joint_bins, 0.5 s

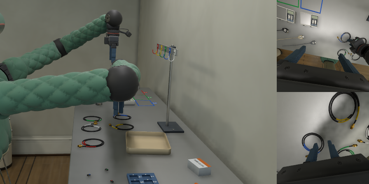R joints 102 17 -93 106 100 -87 128, 649 131 39, 0 -1 -100, -65 -76 1, 32. L joints 115 62 -84 112 112 -111 55, 631 345 264, 0 0 -100, 0 -100 0, 110. Torso joints 465. Camera 474 -1414 458, 17 97 -20, 99 -16 5

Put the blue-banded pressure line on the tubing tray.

123 128 125 130 122 131 129 75 128 128 128 128 128 128 128 255 128
